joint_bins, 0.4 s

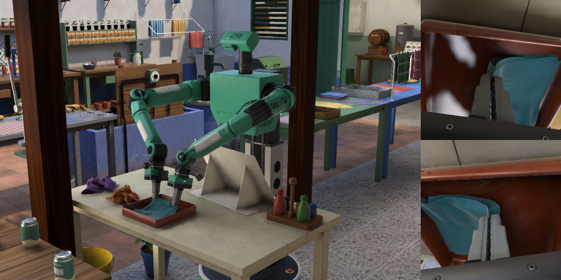R joints 88 20 -118 85 -105 44 165, 668 -43 60, 29 20 -94, -96 3 -29, 2. L joints 92 20 -125 85 77 -46 -17, 671 84 58, 28 -8 -96, 96 -3 29, 3. Torso joints 702. Base. Camera 2268 1657 887, -74 -63 -24, -65 76 -1

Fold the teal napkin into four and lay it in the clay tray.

106 135 146 136 96 139 139 0 120 130 125 138 104 131 149 0 130 128 128 128
